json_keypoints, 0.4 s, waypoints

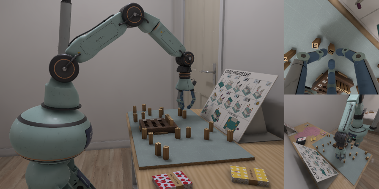R 546 135 80, 0 0 -100, 13 -99 0, 25, tips 0 -20 146, 18 11 147, -18 10 146. Base. Camera 189 -1007 364, 11 98 -18, 99 -12 -3
{"arm": {"points": [546.2, 135.8, 199.5, 543.2, 157.7, 79.5, 549.0, 113.2, 79.6], "thumb": [0.0, -20.1, 146.4], "index": [17.6, 10.6, 146.9], "middle": [-17.8, 10.4, 146.4]}, "base": [0.0, 0.0, 0.000]}

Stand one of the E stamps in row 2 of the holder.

{"arm": {"points": [545.6, 134.1, 179.7, 543.6, 151.7, 59.8, 548.2, 117.1, 59.7], "thumb": [0.0, -15.1, 146.4], "index": [12.6, 7.6, 146.9], "middle": [-13.8, 8.4, 146.4]}, "base": [-0.2, 0.2, 0.000]}
